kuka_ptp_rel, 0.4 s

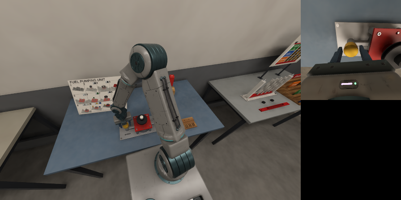R joints -7 33 29 129 -35 26 60, 389 201 79, 0 0 -100, 6 -100 0, 54. Torso joints 600. Base. Camera -2 128 759, 63 -19 -75, -29 -96 0

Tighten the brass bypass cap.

PTP_REL {A1 9.03, A2 3.55, A3 11.39, A4 0.08, A5 -12.38, A6 4.87, A7 -36.56}
SET_torso({t1 -1.0})
